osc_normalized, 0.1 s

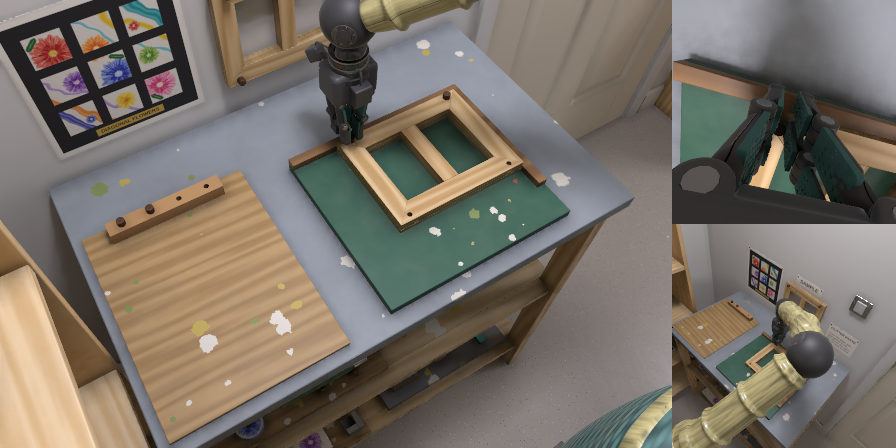R 780 -194 66, 0 0 -100, -18 -98 0, 12. Base. Camera 232 304 890, 41 -36 -84, -66 -75 0

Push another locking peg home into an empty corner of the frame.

[0.002, -0.001, -0.014, 0.000, 0.000, 0.000, 0.99, 0.000, 0.000, 0.000]
